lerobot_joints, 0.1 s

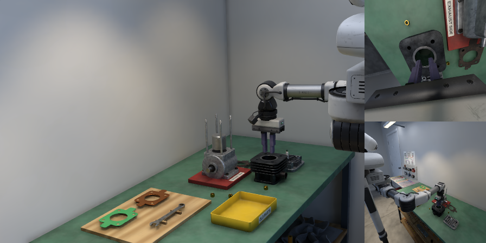R joints 90 94 -91 95 -87 89 -82, 637 -363 118, -1 -1 -100, 100 -5 -1, 19. Torso joints 665. Base. Camera -61 1241 680, 54 -80 -25, -84 -55 -6
{"j1.pos": 89.7, "j2.pos": 94.0, "j3.pos": -91.3, "j4.pos": 95.2, "j5.pos": -86.9, "j6.pos": 88.9, "j7.pos": -81.6, "grip.pos": 17, "t1.pos": 664.9, "forward.pos": 0.0, "left.pos": 0.0, "turn_left.pos": 0.0}

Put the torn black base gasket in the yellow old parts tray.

{"j1.pos": 87.6, "j2.pos": 95.8, "j3.pos": -90.2, "j4.pos": 90.0, "j5.pos": -84.7, "j6.pos": 90.2, "j7.pos": -67.4, "grip.pos": 17, "t1.pos": 664.8, "forward.pos": 0.0, "left.pos": 0.0, "turn_left.pos": 0.0}
